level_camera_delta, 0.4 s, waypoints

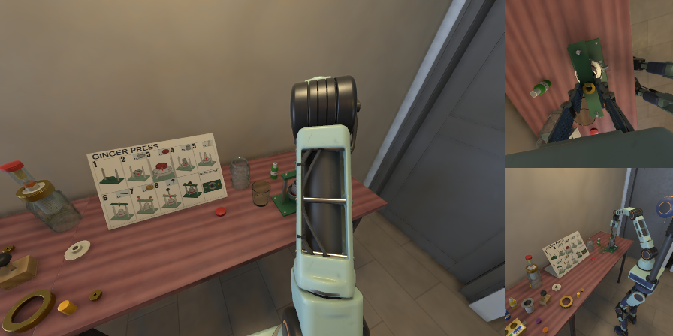R 208 465 612, 0 100 0, 38 0 -93, 30. Base. Camera 1574, 0 60 80, 100 0 0

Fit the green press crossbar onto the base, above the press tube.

R500502500500500500512 B500500500
